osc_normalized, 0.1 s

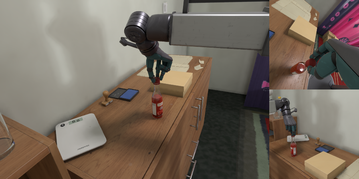R 501 466 188, -1 4 -100, 51 -86 -4, 19, tips 15 29 122, 24 63 123, 6 63 122, -8 29 64, -17 31 56. Camera -62 679 457, 87 -18 -46, -25 -96 -9

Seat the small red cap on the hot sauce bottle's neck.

[0.000, 0.000, 0.000, -0.008, 0.004, -0.102, 0.92, 0.000, 0.000, 0.000, 0.000, 0.000, 0.000, 0.000, 0.000, 0.000, 0.000, 0.000, 0.000, 0.000, 0.000, 0.000]
